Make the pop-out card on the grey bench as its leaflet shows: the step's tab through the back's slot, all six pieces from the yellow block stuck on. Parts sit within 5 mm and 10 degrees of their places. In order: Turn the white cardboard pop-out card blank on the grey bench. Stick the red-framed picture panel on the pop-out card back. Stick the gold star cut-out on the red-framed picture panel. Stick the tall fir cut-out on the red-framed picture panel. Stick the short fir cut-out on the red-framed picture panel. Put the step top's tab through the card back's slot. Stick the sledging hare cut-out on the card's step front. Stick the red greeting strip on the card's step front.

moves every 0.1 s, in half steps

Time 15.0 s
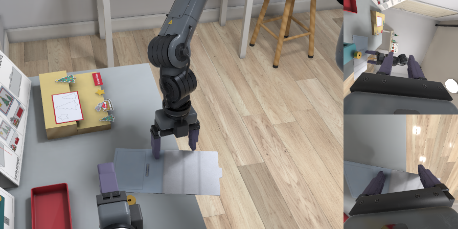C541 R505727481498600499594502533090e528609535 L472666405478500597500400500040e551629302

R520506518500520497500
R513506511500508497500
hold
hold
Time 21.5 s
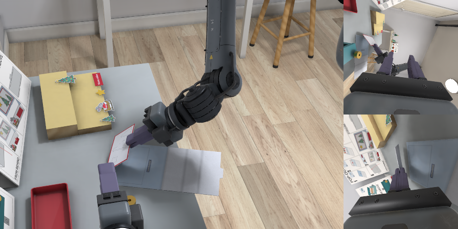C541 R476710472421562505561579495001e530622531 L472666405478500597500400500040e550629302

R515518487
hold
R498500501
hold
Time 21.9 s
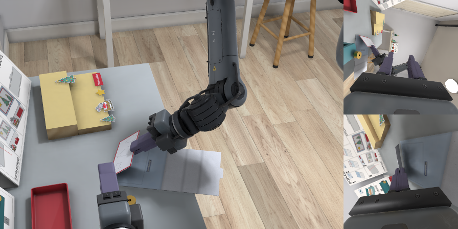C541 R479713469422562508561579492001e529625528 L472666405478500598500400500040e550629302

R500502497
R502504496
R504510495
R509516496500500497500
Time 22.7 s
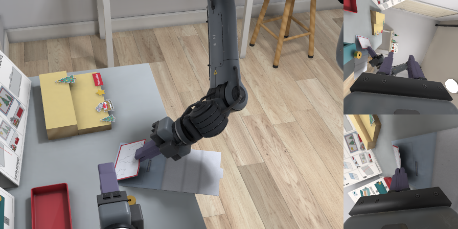C541 R482719468425566508565575492001e530627527 L472666405478500597500400500040e551629302

R506516501500500490500
R504514499499500488500
R502512499497500490500
R503512500499498491500
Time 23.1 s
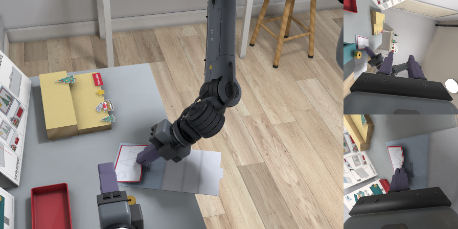C541 R483722468430571508571570492001e532626529 L472666405478500597500400500040e551629302

R503512500499498491500
R500506500498500494500
hold
R500504500
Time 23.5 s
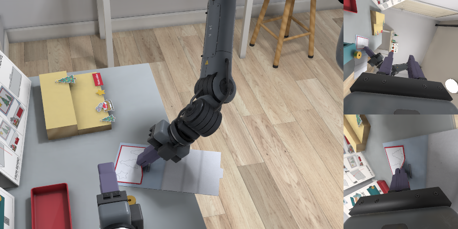C541 R483723468433574507573567491001e533625531 L472666405478500597500400500040e551629302

hold
R500504500500500500512
hold
hold
hold
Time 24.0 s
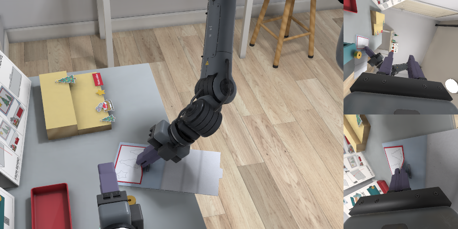C541 R483724468433574507573567492010e533625530 L472667405478500597500400500040e550629302

hold
hold
R502500499
R509492499
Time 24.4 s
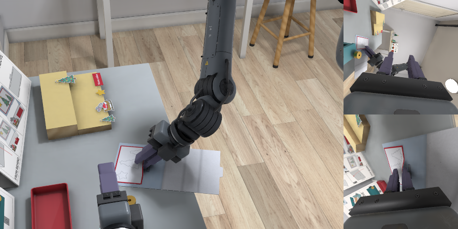C541 R483724468433574507573567492012e533625531 L472666405478500597500400500040e551629302

R516484498500500497500
R518476494500500493500
R512474489498500487500
R501484487497500482500
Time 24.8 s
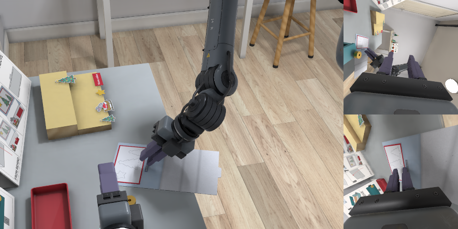C541 R486719466437578506577563491012e535622534 L472666405478500597500400500040e551629302

R491496491498500480500
R490502493498500477500
R488502494498500477500
R488502494498500477500
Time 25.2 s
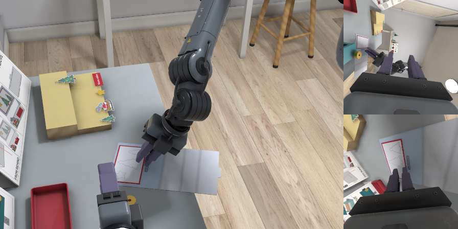C541 R484719464450587505586550490012e535623533 L472666405478500597500400500040e551629302

R484504492498500470500
R478506486497500458500
R473504482496500449500e439514438
R472510481496502446500
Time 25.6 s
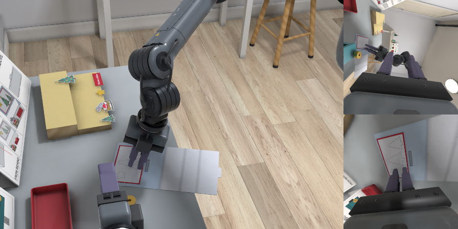C541 R480720462478597502597522489012e526627524 L472667405478500597500400500040e551629302

R473514480496502453500
R486522483498500472500
R495528493
R502526499
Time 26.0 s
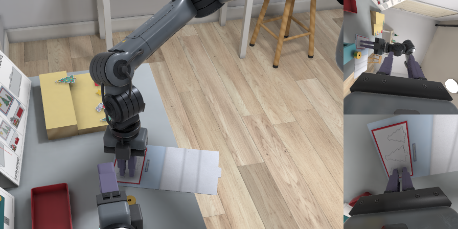C541 R476724459500600500599500488012e519630513 L472666405478500597500400500040e551629302

R500520500
hold
R500506500
hold
R500504500
R500496500
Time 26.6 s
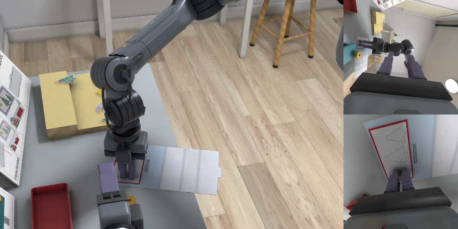C541 R476726459500600500599500488013e519631512 L472667405478500597500400500040e551629302

R501490512
R502490540
R505498563
R507510544
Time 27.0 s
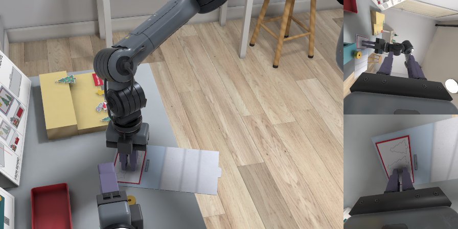C541 R476725465500600500599500488012e521628518 L472666405478500597500400500040e550629302

R503514515
R500510500
hold
R500506500
R500504500
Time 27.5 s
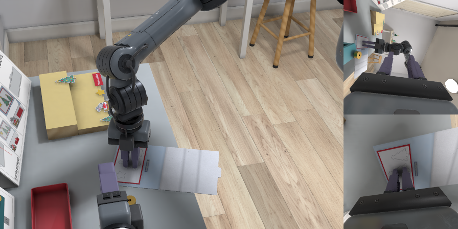C541 R477726469500600500599500488013e522628519 L472666405478500597500400500040e551629302

R501496502
R501490512
R503490539
R506498560
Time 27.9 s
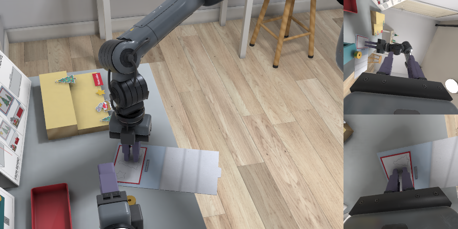C541 R478725474500600500599500488012e524627522 L472666405478500597500400500040e551629302

R505510545
R502516516
hold
hold
hold
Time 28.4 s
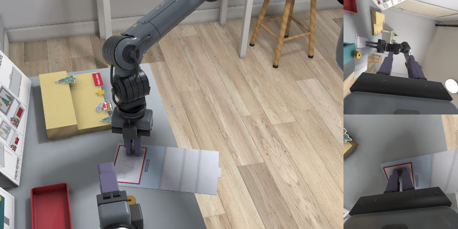C541 R478726479500600500599500488013e526625525 L472666405478500597500400500040e551629302

R502486499500500500526
R498464501
R491442511500496500500
R486434525501492502500
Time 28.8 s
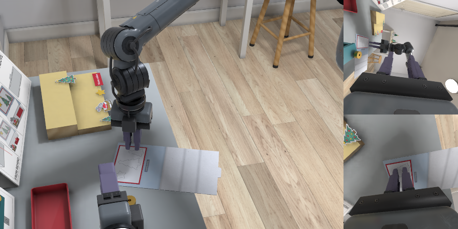C541 R478721479500600500599500489012e526622527 L472667405478500597500400500040e551629302

R480448534499476506500
R477470541499458508500
R477486543498452511500
R474494546499452513500
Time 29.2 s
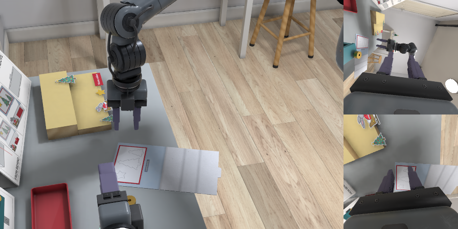C541 R473711488494600498598507516039e529615533 L472666405478500597500400500040e551629302

R474498546501452512500
R474498546502452513500
R474498546502452513500
R474500546504452512500
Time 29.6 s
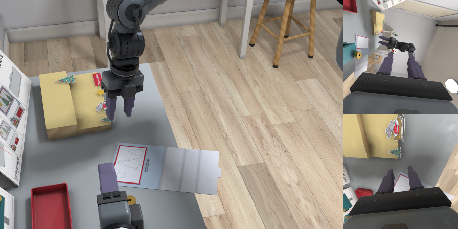C541 R468710497486599496587514547039e534611538 L472666405478500597500400500040e551629302

R474500546505452514500
R474498546506452515500
R474498546508454514500
R472500544508454514500
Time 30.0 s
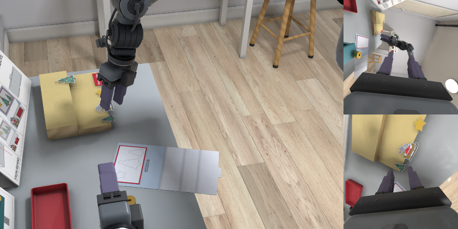C541 R461710509477597493559519579039e537608541 L472666405478500597500400500040e551629302

R474500546509454516500
R475502547510454515500
R474502546512454516500
R472502544512454516500
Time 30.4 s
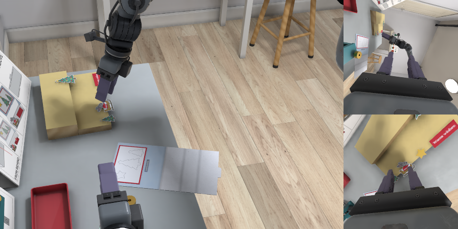C541 R455710519469595491525517595039e539606542 L472666405478500597500400500040e551629302

R475504545513454515500
R474506543514454517500
R476508542514458517500
R478510538513462515500
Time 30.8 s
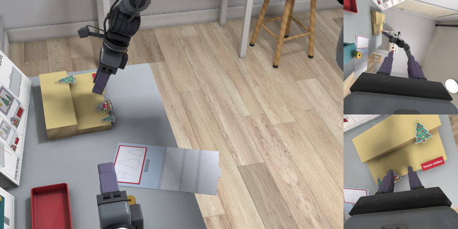C541 R450712529461591489489507599039e539607543 L472666405478500597500400500040e551629302

R481508528511470512500
R488506521509480509500
R494504512505490504500
hold
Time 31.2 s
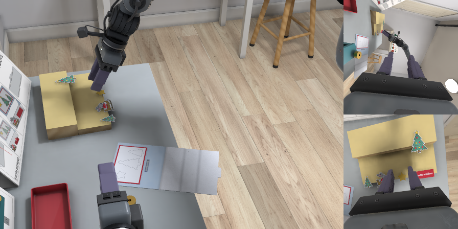C541 R447713534458590488473500596039e538608542 L472666405478500597500400500040e551629302

hold
hold
R503520500498498501500e494504495
R504538499498496501500
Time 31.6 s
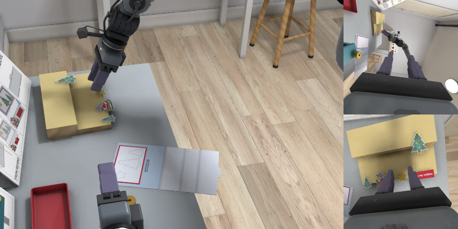C541 R447715534457590487472500596039e538608541 L472666405478500597500400500040e551629302

R505534497500496500500
R504522499
hold
R498502501
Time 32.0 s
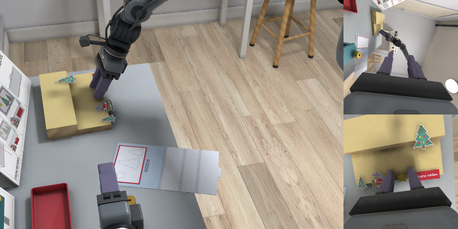C541 R447720534458590487470500595039e536611540 L472666405478500597500400500040e551629302

hold
hold
R500502500500500500487
hold
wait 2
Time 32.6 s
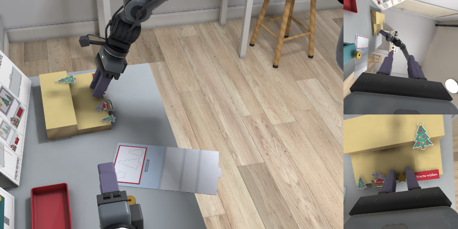C541 R447720534458590487470500595030e536611540 L472666405478500597500400500040e551629302

R500500500
R500488500
R500474497
R502458489500502500500
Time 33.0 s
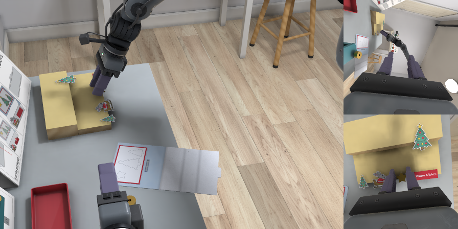C541 R447718534458590487470500595029e537609541 L472667405478500597500400500040e551629302

R508452473500504500500
R517468441500508500500
R525488411499512498500
R527498397499516498500
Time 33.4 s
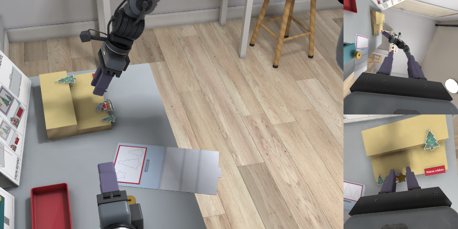C541 R450711524457590489475500597029e540604544 L472666405478500598500400500040e550629302

R527500397500516500500
R530500398500516500500
R530500398499516498500
R527502397499516498500
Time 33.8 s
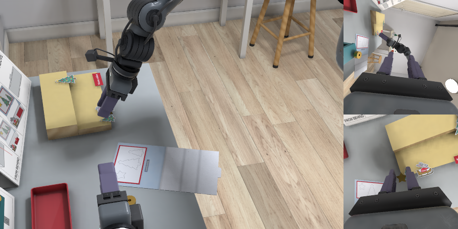C541 R456710501456590494487500599029e538608542 L472666405478500598500400500040e550629302

R527506397502516499500
R529514399502516499500e463540462
R527520400500516500500e460542455
R524524407501516502500
